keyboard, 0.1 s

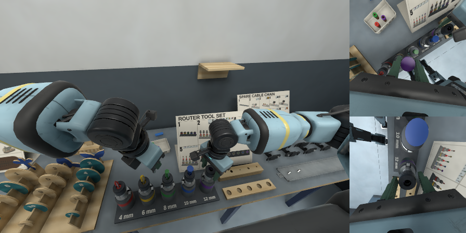R 143 457 258, 0 100 0, -51 0 86, 54. L -70 330 218, 17 95 26, 81 2 -58, 33. Base. Head -10 36. Camera 604, 0 58 81, 100 0 0

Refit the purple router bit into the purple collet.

R> q12 L> x32
